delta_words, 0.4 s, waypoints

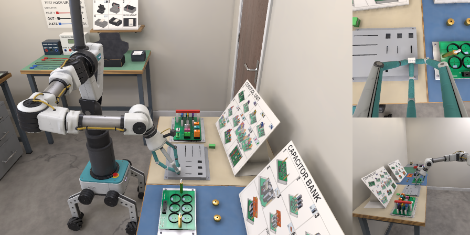R -16 763 860, 46 89 -3, -50 23 -83, 10, tips 0 -15 199, 16 9 199, 0 1 197. Base. Camera 799, -1 51 86, 100 2 0

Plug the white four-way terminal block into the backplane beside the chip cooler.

R down 7 away 1 cw 1 tipleft 2 close 10t500511497i486486493m506498498 B500500500
